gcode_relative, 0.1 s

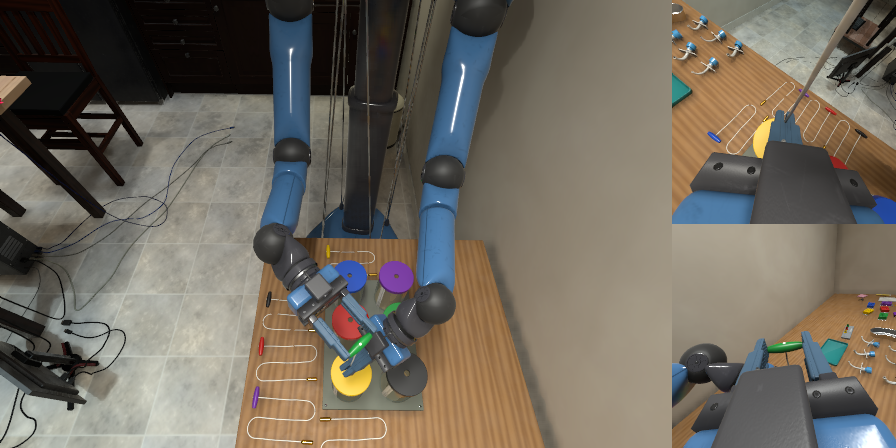R 771 43 1223, 63 77 -9, 78 -63 0, 49. L 781 41 1046, 49 -61 -62, -78 -63 0, 2. Camera 916 27 1748, -57 -8 -82, -16 99 1

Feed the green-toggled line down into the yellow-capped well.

T1 G91 G1 X0.1 Y0.0 Z-12.5 A0.0 B0.0 C0.0 S38.9
T2 G91 G1 X-0.1 Y0.0 Z-11.9 A0.0 B0.0 C0.0 S0.0
